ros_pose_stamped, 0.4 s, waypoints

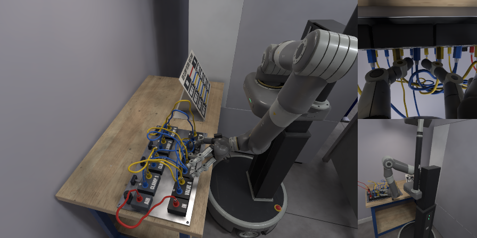R 422 236 83, 93 -9 -34, 12 99 9, 16, tips 0 -21 176, 30 123 158, 0 18 178, -30 124 157. Base. Camera 430 793 747, 6 -76 -65, -100 -6 -2
pose: {position: {x: 0.4216, y: 0.2363, z: 0.0830}, orientation: {x: 0.076, y: 0.816, z: 0.001, w: 0.572}}
gripper: {position: 0.0158}
thumb: {thumb_x: 0.0000, thumb_y: -0.0207, thumb_z: 0.1758}
index: {index_x: 0.0303, index_y: 0.1230, index_z: 0.1580}
middle: {middle_x: 0.0000, middle_y: 0.0185, middle_z: 0.1781}
ring: {ring_x: -0.0303, ring_y: 0.1238, ring_z: 0.1572}
base: {forward: 0.0000, left: 0.0000, turn_left: 0.000}

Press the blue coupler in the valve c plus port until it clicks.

pose: {position: {x: 0.4157, y: 0.2369, z: 0.0834}, orientation: {x: 0.077, y: 0.816, z: 0.001, w: 0.573}}
gripper: {position: 0.0165}
thumb: {thumb_x: 0.0000, thumb_y: -0.0216, thumb_z: 0.1761}
index: {index_x: 0.0303, index_y: 0.1245, index_z: 0.1565}
middle: {middle_x: 0.0000, middle_y: 0.0193, middle_z: 0.1781}
ring: {ring_x: -0.0303, ring_y: 0.1245, ring_z: 0.1566}
base: {forward: 0.0001, left: 0.0000, turn_left: 0.000}
